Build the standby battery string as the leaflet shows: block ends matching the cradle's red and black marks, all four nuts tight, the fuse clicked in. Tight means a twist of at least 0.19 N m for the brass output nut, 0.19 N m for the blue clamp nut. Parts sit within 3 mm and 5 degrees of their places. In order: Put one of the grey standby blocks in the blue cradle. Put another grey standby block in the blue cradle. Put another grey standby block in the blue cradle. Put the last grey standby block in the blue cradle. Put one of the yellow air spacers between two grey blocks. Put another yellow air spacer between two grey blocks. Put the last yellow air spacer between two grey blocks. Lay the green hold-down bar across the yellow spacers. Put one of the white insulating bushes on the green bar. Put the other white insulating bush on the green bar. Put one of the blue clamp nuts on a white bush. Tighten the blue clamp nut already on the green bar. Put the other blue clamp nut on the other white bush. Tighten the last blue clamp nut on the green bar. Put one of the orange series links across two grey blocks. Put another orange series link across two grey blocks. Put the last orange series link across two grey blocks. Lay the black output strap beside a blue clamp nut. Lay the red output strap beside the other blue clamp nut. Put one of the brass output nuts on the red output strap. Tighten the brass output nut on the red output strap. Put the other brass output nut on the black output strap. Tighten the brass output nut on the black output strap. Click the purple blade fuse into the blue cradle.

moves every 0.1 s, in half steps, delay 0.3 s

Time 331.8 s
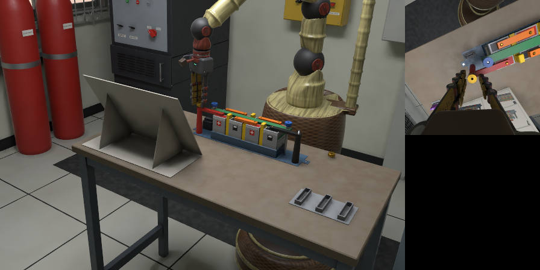C525 R500647636500600500566500425034e584518673

R502498501500390500500
R503498503502390499500
R502496501502390499500
R502498501500390500500
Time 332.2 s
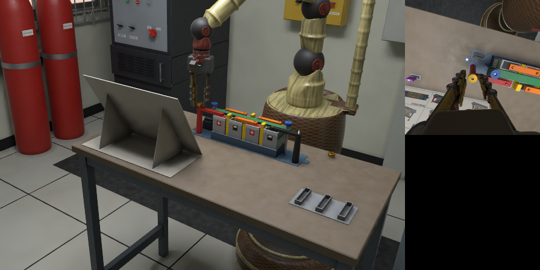C525 R500647636500600500599500489034e584518673

R502498501500390500500
R505500503502390499500
R502498501502390499500
R502500501501390498500
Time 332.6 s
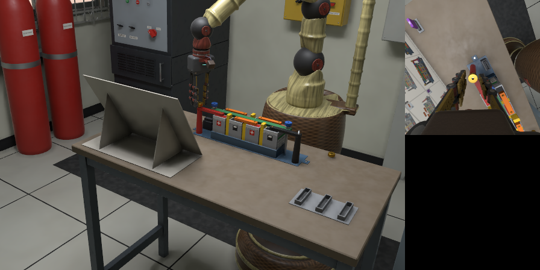C525 R500646636500600500575501566034e585518674

R502500501499390498500
R503500503500390500500
R503498503500390500500
R504498501500390500500
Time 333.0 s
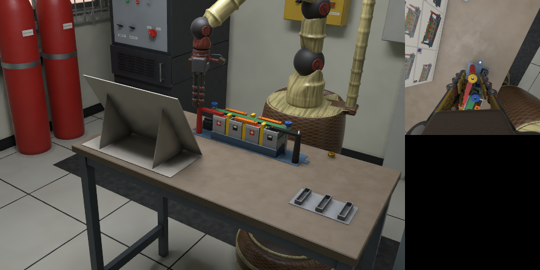C525 R500646636500600500501500600034e584518673

R502500501502390499500
R502500501502388499500
R502500501500388500500
R503498503500390500500
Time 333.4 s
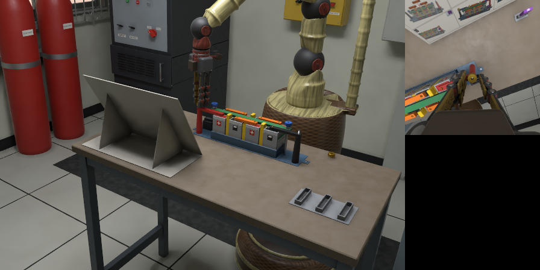C525 R500646636500600500427500568034e584518673

R503498503500390500500
R502498501500390500500
R502500501500390500500
R504500501502390499500
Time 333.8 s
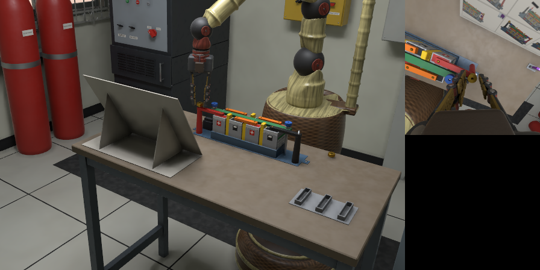C525 R500646637500600500400500491034e584518674

R504500501502390499500
R502498501500390500500
R502498501500394500479
R503500503500414500500
